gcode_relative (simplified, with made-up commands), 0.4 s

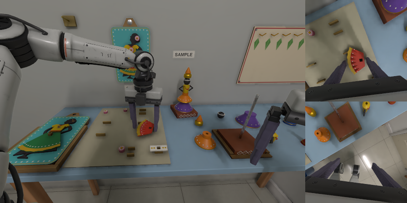R 440 -95 95, 0 0 -100, 0 -100 0, 128. L 451 314 24, 1 0 -100, 39 -92 1, 79. Base. Head 36 26. Camera 144 54 334, 73 53 -44, 59 -81 0

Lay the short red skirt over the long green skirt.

T2 G91 G1 X0.0 Y0.2 Z0.1 A0.0 B0.0 C0.0 S65.3
